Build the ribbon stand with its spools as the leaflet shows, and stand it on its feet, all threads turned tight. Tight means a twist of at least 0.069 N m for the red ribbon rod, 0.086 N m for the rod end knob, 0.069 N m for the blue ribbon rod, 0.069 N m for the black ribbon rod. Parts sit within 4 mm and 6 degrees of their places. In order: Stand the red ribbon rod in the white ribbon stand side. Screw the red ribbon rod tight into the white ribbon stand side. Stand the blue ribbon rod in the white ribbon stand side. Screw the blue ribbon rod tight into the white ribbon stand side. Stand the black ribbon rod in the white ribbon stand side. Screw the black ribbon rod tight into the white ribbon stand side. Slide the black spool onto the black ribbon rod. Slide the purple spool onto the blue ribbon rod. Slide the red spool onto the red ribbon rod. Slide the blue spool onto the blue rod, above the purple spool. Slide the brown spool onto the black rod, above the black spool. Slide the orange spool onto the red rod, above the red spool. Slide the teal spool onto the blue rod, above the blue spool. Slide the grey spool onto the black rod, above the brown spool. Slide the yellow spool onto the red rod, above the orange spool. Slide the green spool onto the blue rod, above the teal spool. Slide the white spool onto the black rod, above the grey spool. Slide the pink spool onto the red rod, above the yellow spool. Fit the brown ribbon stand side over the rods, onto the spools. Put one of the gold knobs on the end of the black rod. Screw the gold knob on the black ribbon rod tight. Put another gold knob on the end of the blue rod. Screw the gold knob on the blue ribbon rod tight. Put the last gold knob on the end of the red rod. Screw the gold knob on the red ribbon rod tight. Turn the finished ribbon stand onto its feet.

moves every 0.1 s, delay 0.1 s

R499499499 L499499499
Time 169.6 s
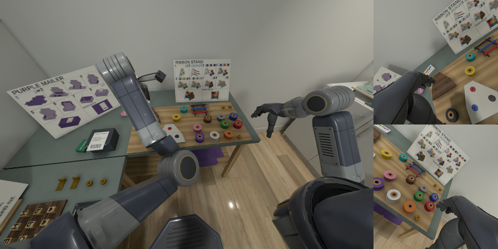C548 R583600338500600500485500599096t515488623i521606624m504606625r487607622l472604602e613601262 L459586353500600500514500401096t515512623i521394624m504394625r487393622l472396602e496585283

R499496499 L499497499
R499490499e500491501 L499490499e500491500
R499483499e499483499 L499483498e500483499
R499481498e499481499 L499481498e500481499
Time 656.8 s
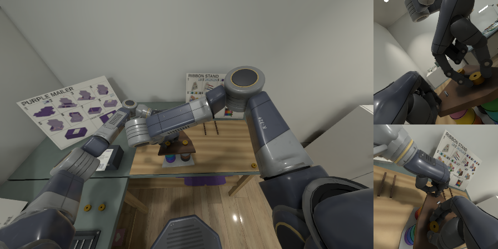C547 R480620328500600501551499586017t515530624i523561625m506562625r490543556l478542551e539545319 L487622353558581493420559510000t521456580i517452625m506456575r490460566l477462559e416595290

Rt501509498i500496499m499495499
Rt500503499i500498499m500498499
R501500500500499500500t500499500i500501500m500501500
R501500500500495500500t500498500i500502500m500502500
R501500501499476500500t500497500i500503500m500503500e518492501
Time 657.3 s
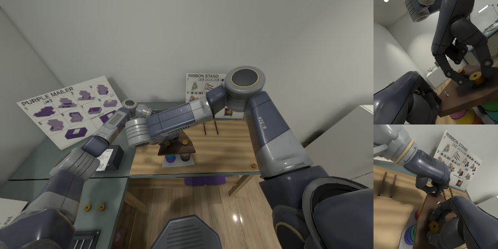C547 R480620328500600501550499587019t515529624i524562625m506563625r490543556l478542551e539545319 L487622353558581493420559510000t521456580i517452625m506456575r490460566l477462559e416595290

R501500501499456500500t500496500i500504500m500504500
R502500500500447500500t500496500i500506500m500505500r500499502l500500502e549489500
R501500499500444500500r500498506l500499503e553490496
R501500499500446500500r500499504e553493493
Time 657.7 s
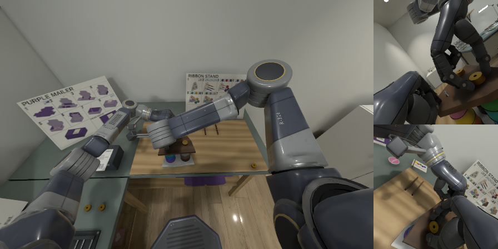C547 R480620329501600500486500599029t515524624i524568625m506568625r490542557l478542552e553542319 L487622353558581493420559510000t521456580i517452625m506456575r490460566l477462559e416595290

R501500500499449500500m500501500r500499503l501498505e548496491
R500500500499456501500i500501500r500498504l500499503e535494490
R500500501500466501500l500500503e521489491
R500500501500471501500l500500502
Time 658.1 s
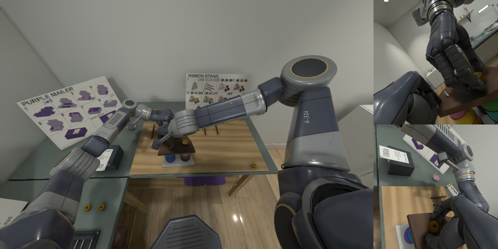C547 R480620328501600500425501566031t515523624i524570625m506570625r490540563l478540557e571538316 L487622353558581493420559510000t521456580i517452625m506456575r490460566l477462559e416595290

R500500501500472501500r500500502
R500500501500473501500
R500499501500473501500r500501501l501500501 Li502510495
R501500500500472500500r500501501e514547505
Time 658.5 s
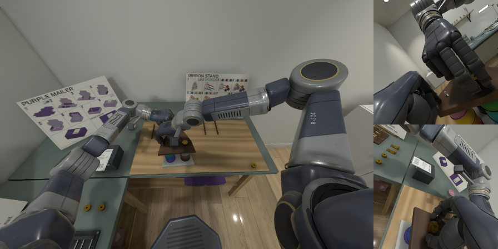C547 R480620329501600501405500530032t515523624i524570625m506570625r490539565l478540558e577540314 L487622353558581493420559510000t521456580i517452625m506456575r490460566l477462559e416595290

R501500500500472500500l500499501
R501501500500468500500 Li501508497
R500501500500461499500 Li500507497
R499500500500455499500e473526509
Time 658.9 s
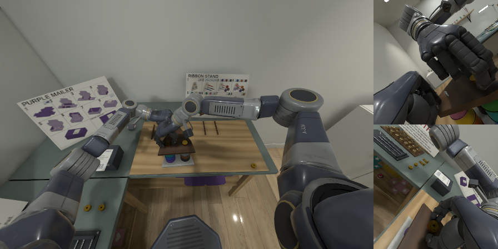C547 R480620329500600501400500491032t515523624i524570625m506570625r490540566l478539560e581558316 L487622353558581493420559510000t521456580i517451624m506456575r490460566l477462559e416595290

R500500501500450500500e461515511 Li501509496
R500500501500446500500 Li501509497
R500500500500443500500e442500509 Li502513495
R500500500500447499500 Li502514495
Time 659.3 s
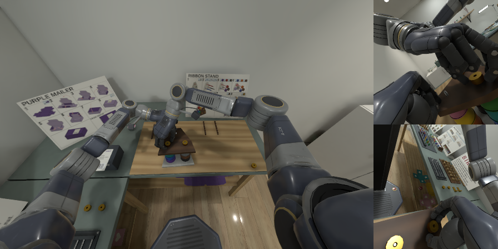C548 R480620328500600500441500419032t515523624i524570625m506570625r490540566l478539560e565567320 L487622352558581493420559510000t521456580i517450625m506456575r490460566l477462559e416595290

R500500500500467499500
hold
Li502511496
hold
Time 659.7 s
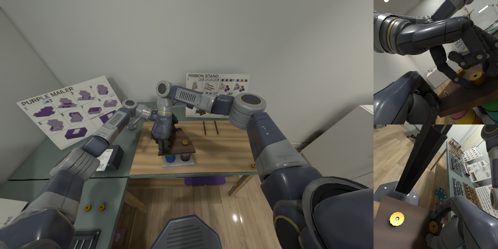C548 R480620328500600499477499403032t515523624i524570625m506570625r490540566l478539560e550566321 L487622352558581493420559510000t521456580i517453624m506456575r490460566l477462559e416595290

Rt500503500i500497500m500496500 Li502510496
Rt500504500m500495500 L500513499
Ri500496500m500495500
Rt500503500i500496500m500495500 Li501510496
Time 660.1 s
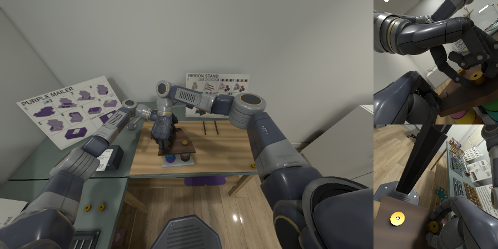C548 R480620328500600500477500403026t515526624i524567625m506566625r490540566l478539560e550566321 L487622353558581493420559510000t521456580i518453624m506456575r490460566l477462559e416595290

R501499500501501500500t500503500m500495500
Rt500503500i500496500m500495500
R501500500500501500500t500501501i500496501m500499500 Li500510496
Rt500499500i500496500
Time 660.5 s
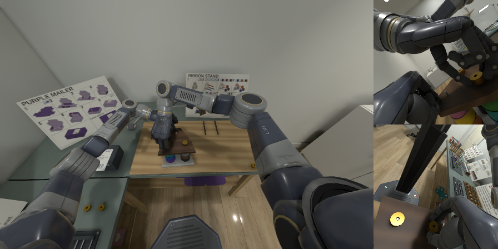C548 R480619328501600501476501403020t515528624i524563625m506562626r490540566l478539560e550565321 L487622353558581493420559509000t521456580i518453624m506456575r490460566l477462559e416595290

R500500501500505500500t500503499i499500500m500497499
R500501501500523500500t501509498i499499499m500495498r500500498l501501498e524502499
R501501501500543501500t501511498i499498499m500494498r500500497e544501498 Li501509496
R502500500500553501500t501510498i500496499l501501497
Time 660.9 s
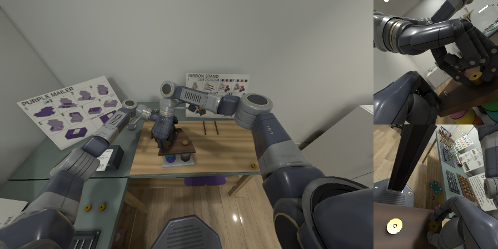C548 R480620328501600501461501408019t515529624i523563626m506561626r490540566l478539559e555566321 L487622353558581493420559510000t521456580i517453624m506456575r490460566l477462559e416595290

R502500499500555501500t501510497i499495498m500494498r500500497e553495490
R501500500500552501500t501511497i499494498r500500497l500500498 Li502511495
R500500500500548501500m499493497r500500497l500500498e532473490 Li501510496
R500499499500542501500r500500497l500500498e519461492
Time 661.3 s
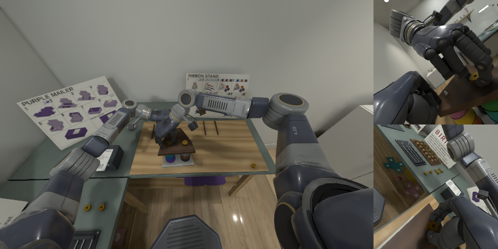C548 R480620329501600501404501472017t515530624i523563625m507561626r490540562l479540556e576563318 L487622353558581493420559510000t521456580i517451625m506456575r490460566l477462559e416595290

R501499499500534501500r500500497l500501498
R500500499500529501500l500501498e496460495 Li502512495
R500500499500528500500r500501498l500501498 Li502512495
R500500499500528500500e488472497
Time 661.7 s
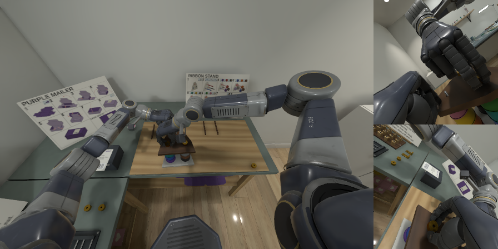C548 R480620329501600501403500522017t515530624i523563625m506561625r490540559l479541553e580546315 L487622352558581493420559510000t521456580i517452625m506456575r490460566l477462559e416595290

R500500499500528500500
R500500500500528500500r499501499l500501498
R500500500500529500500
R500500500500533501500
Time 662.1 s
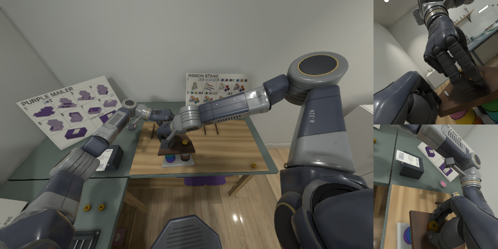C548 R480620328501600500420501560017t515530624i523563625m506561625r490541557l478542551e574536314 L487622353558581493420559510000t521456580i517452625m506456575r490460566l477462559e416595290

R500500500500540501500r500501499
R500500500500546500500e459504509
R499500500500551500500
R499499501500555499500e445509505
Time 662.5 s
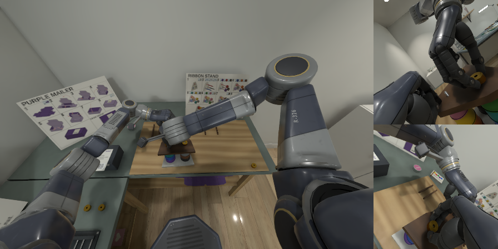C548 R480620328500600500470500595017t515530624i523563625m506561625r490542556l478542551e562538317 L487622353558581493420559510000t521456580i517452625m506456575r490460566l477462559e416595290

R500499500500557499500
R500500500501554499500e452514499
R500500500500534499500
R501499500500512499500
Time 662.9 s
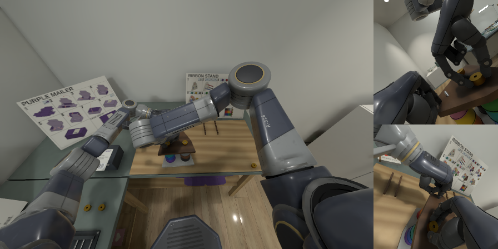C547 R480620329499600501541500591017t514530624i523562625m506561625r490542556l478542550e541543319 L487622353558581493420559510000t521456580i517452625m506456575r490460566l477462559e416595290

R501499500
Li502512495
Rt502509498i500496499m500496499
Rt501503499i500499499m500499499
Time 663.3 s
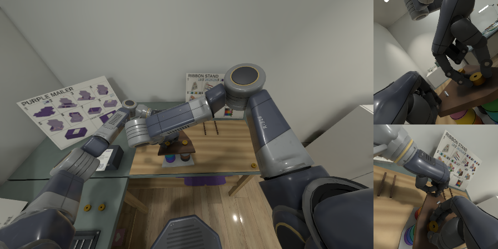C547 R480620328500600501550499587017t514530624i523562625m506561625r490542556l478542550e538544319 L487622353558581493420559510000t521456580i517452625m506456575r490460566l477462559e416595290

R500500500t500499500i500501500m500501500
R500500500500499500500t500498500i500502500m500502500
R500500500500495500500t500497500i500503500m500503500
R501501501499476500500t500496500i500504500m500504500
R501501501499456500500t501495500i500505500m500508499r500500503l500498504e536487501
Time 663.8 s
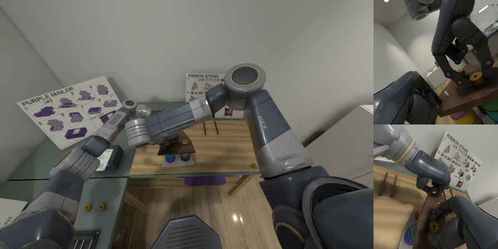C547 R480619329500600501547499588022t514527624i524564625m506564626r490542556l478542550e539544319 L487622353558581493420559510000t521456580i517452625m506456575r490460566l477462559e416595290

R502500500500447500500t501497500m500506499r500499504l501497504
R502500499500445500500t501499500r500500505l500499504e554491497
R501500499499446500500m501500500r500500504l500500502e553493493
R501500499499449500500r500500504l500500502
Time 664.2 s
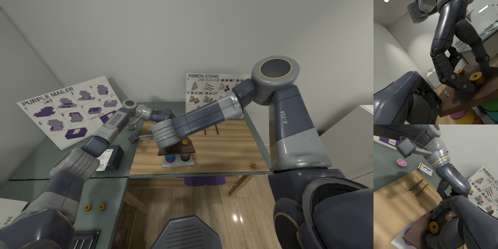C547 R480620329501600501475500597032t515523624i524569625m506570625r490542560l478540554e558539318 L487622353558581493420559510000t521456580i517452625m506456575r490460566l477462559e416595290

R501500499500457500500r500500502e534494491 Li502512495
R501500500500467501500r500500502l500500502e519488491
R500500501499472501500
R500500501499473500500l500500502
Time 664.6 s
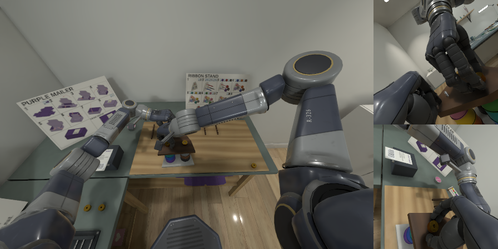C548 R480620328501600501425500566031t515523624i524569625m507570625r490542563l478540556e572535314 L487622353558581493420559510000t521456580i517452624m506456575r490460566l477462559e416595290

R500500501500473500500r500499501
R500500501500473501500l501500501e519538505
R500500500500473501500r500499501l501500501
R501500500500472500500r500499501
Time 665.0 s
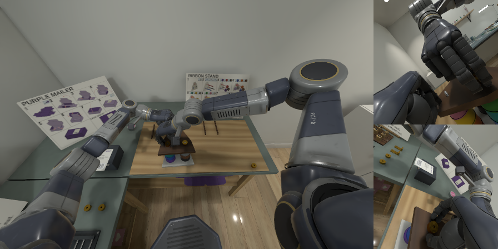C547 R480620329501600501403500526031t515523624i524569625m507570625r490541565l478540558e579543315 L487622353558581493420559510000t521456580i517452624m506456575r490460566l477462559e416595290

R501501500500468499500l500499501
R500501500500462499500
R499501500500456500500e475530509
R500500501500450500500
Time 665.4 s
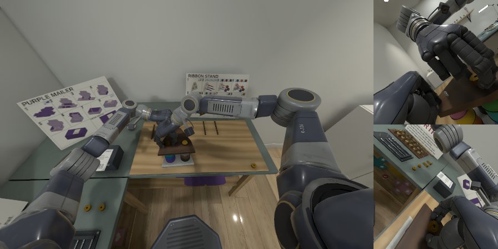C547 R480620328501600500401501485031t515524624i524569625m507570625r490540566l479539559e578561317 L487622353558581493420559510000t521456580i517453624m506456575r490460566l477462559e416595290

R500500501500446500500e451511511
R500501500500444499500
R500501500500445499500e440495505
R500500500500464499500
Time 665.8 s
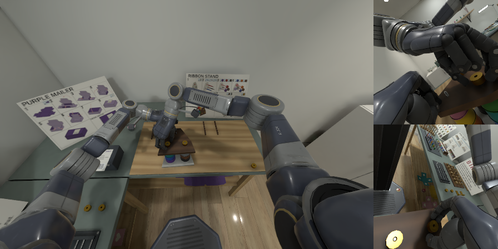C548 R480620328500600500448500415031t515524624i524569625m507570625r490540566l478539560e559567321 L487622352558581493420559510000t521456580i517453624m506456575r490460566l477462559e416595290

R500499500501487499500 Li502511496
hold
hold
Rt500503500i500498500m500497500 Li501509496
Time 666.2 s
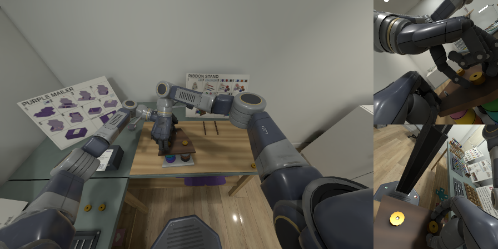C548 R480620328500600500478500403031t515524624i524569625m507570625r490540566l478539560e550565321 L487623353558581493420559510000t521456580i517453624m506456575r490460566l477462559e416595290

R500500501500501500500t500505500i500496500m500496500 Li501509496
Rm500496500
R500500500500501500500t500504500i500496500m500496500
R501500500500501500500t500504500i500496500m500496500
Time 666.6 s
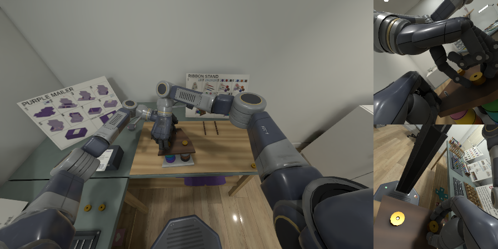C548 R480620328500600500477500403024t515528624i524566625m507566625r490540566l478539560e550565321 L487622353558581493420559510000t521456580i517452625m506456575r490460566l477462559e416595290

R501500500500501500500t500504500i500496500m500496500
R501500500500501500500t500499500i500498500m500496500 Li502512495
R501501500500505500500t500503499m500499500
R501501501500523500500t501509498i499497499m500498499r500500498l501501498 Li502513495
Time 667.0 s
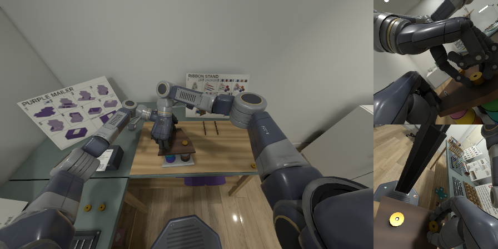C548 R480620328501600500475500403019t515529625i524563625m507563625r490540566l478539560e550565322 L487622353558581493420559510000t521456580i517451625m506456575r490460566l477462559e416595290

R501501501501542500500t501513497i499496499m499497498r500500497e546502497
R501500500501553501500t502510498l501501497
R501500500500555501500t502510497i499495498r500500497e553492490
R501500500500552501500t503510497i499494498m500496498r500500497l500500498
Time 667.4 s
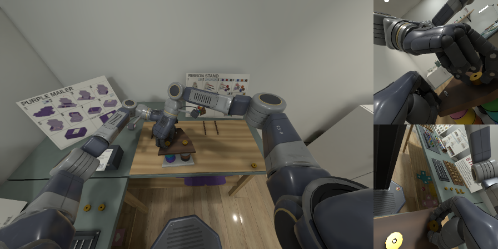C548 R480619329501600501429502430017t514531624i524564625m506562625r490540564l479540557e566565320 L487622352558581493420559510000t521456580i517452624m506456575r490460566l477462559e416595290

R500499500500548501500t503511497r500500497l500500498e531472490
R499499499500542501500i499493498m500495498r500500497l500500498e517461492
R500500499500534501500l500501498 Li502510496
R500500500500529501500r500501497l500501498e496458494
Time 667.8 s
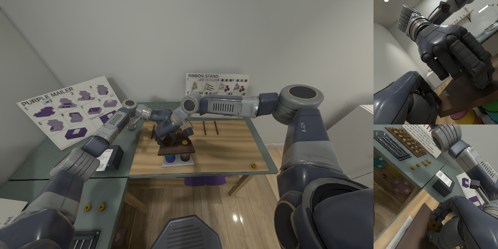C548 R480620329501600500401501488017t515531624i524564625m506562624r490540561l479540555e580554316 L487622353558581493420559510000t521456580i517453624m506456575r490460566l477462559e416595290

R500499500501528501500
R500499499501527500500m500496499l500501498e486469496
R499500499500527500500t502511497r500501498e493495501 Li501510496
R499500500499528500500e494507505
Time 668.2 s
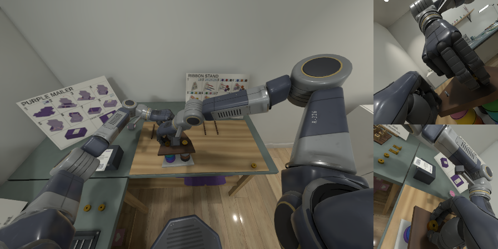C548 R481620328501600501405500532017t515531624i524564625m506562624r490541558l478541553e576537314 L487622353558581493420559510000t521456580i518453624m506456575r490460566l477462559e416595290

R500500500500528501500
R499500500500530500500r499502499l500500499 Li501509496
R499500500500537500500e473504508
R499500500500545500500e462502509
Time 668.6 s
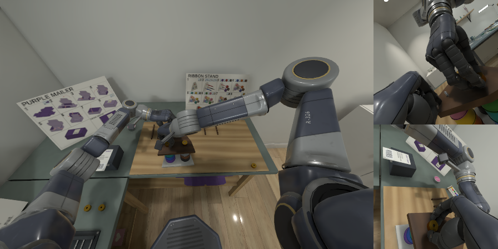C547 R480620328500600500431500572017t514531624i524564625m506562625r490542556l478542551e572539316 L487622353558581493419559510000t521456580i517453624m506456575r490460566l477462559e416595290

R499499501500551500500e451504508
R499500501500555500500e446508506 L501512499i502511495
R499500501501557499500 Li502510496
R500499501500556499500e449514499
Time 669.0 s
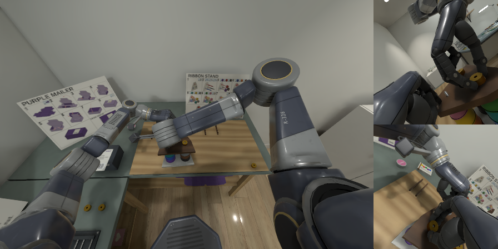C547 R480620329499600500497500600017t514531624i524563625m506561625r490543555l478542551e553541319 L487622353558581493420559510000t521456580i517452625m506456575r490460566l477462559e416595290

R500499500500538499500 Li501510496
R500499500500515499500 Li502512495
Li502512495
hold
